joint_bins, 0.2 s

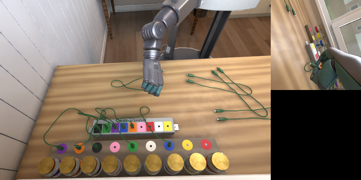R joints 33 82 127 37 -44 -86, 703 -332 72, 29 -33 -90, 88 46 11, 0, tips 18 37 104, 19 58 103, 7 33 70, -8 28 64, -17 30 57. Torso joints 609. Base. Camera 1030 -317 582, -55 -11 -83, -13 99 -5

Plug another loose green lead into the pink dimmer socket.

120 129 148 126 144 108 0 128 128 128 128 128 128 128 128 128 128 128 128 128 128 128 128 128 128 128
